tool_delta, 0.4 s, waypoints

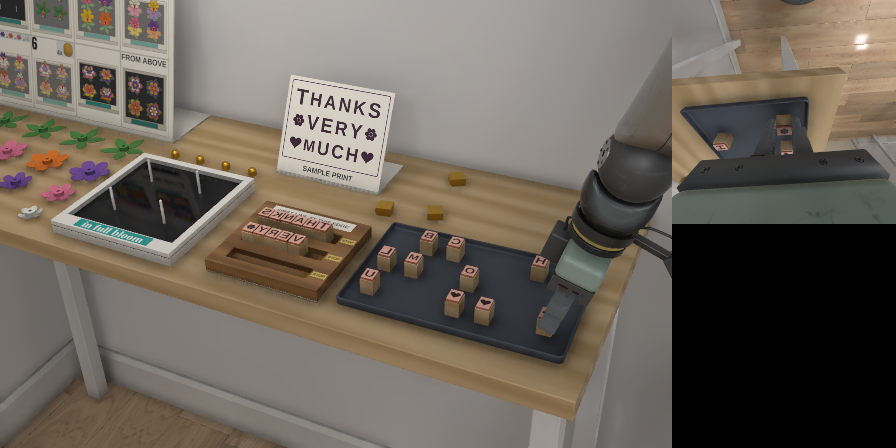R 225 667 814, -27 96 12, -44 -1 -90, 21. Base. Camera 705, -2 55 84, 100 4 0

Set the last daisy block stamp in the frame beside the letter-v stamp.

R443496478500500500479 B500500500
